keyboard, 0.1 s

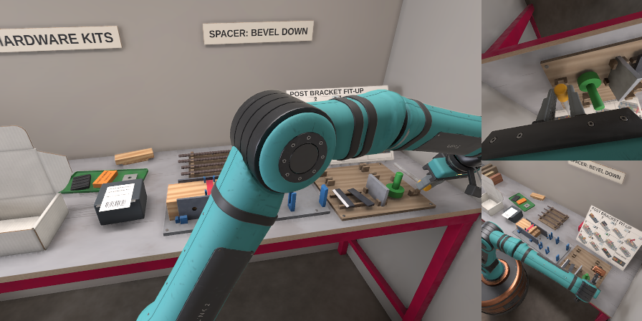R 536 451 643, -9 87 49, -99 0 -17, 22. Camera 510, -1 49 87, 100 2 0

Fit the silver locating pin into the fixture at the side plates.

> a2 r4 s1 x22
